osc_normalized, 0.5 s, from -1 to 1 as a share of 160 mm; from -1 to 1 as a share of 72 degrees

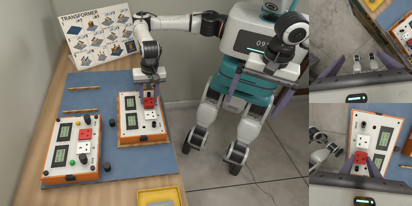R 407 -362 102, -1 0 -100, 57 -82 0, 49. L 440 22 293, 0 0 -100, 0 -100 0, 128. Base. Camera 1001 -63 771, -63 -29 -72, -45 89 4

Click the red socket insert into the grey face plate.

[0.000, -0.003, -0.175, 0.003, -0.005, 0.002, 0.43, 0.000, 0.000, 0.000, 0.000, 0.000, 0.000, -1.00, 0.000, 0.000, 0.000]
